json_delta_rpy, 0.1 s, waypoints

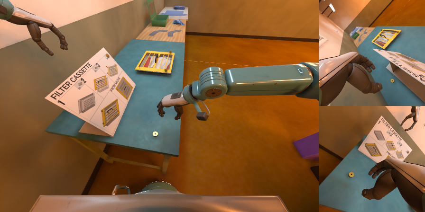R 404 -43 139, 0 1 -100, 38 93 1, 47, tips 15 16 124, 24 78 126, 7 77 125. L 608 433 333, 0 0 -100, -96 30 1, 46, tips 16 -16 124, 24 -78 126, 6 -77 125. Base. Head 0 50. Camera 137 1 521, 64 0 -76, 0 -100 0

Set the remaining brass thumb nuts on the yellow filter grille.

{"right": {"position": {"x": 0.8, "y": -1.5, "z": -0.3}, "rotation": {"roll": -0.1, "pitch": 0.1, "yaw": -0.2}, "grip": 0.49, "thumb": {"thumb_x": 0.1, "thumb_y": -0.2, "thumb_z": 0.0}, "index": {"index_x": 0.0, "index_y": -0.4, "index_z": -0.4}, "middle": {"middle_x": -0.1, "middle_y": -0.3, "middle_z": 0.0}}, "left": {"position": {"x": 0.6, "y": -0.8, "z": -0.1}, "rotation": {"roll": 0.0, "pitch": -0.1, "yaw": 0.3}, "thumb": {"thumb_x": -0.1, "thumb_y": 0.5, "thumb_z": 0.0}, "index": {"index_x": 0.0, "index_y": -0.1, "index_z": 0.0}, "middle": {"middle_x": 0.0, "middle_y": 0.1, "middle_z": 0.3}}, "base": {"forward": 3.5, "left": 95.4, "turn_left": -8.2}, "head": {"pan": -0.2, "tilt": 0.0}}
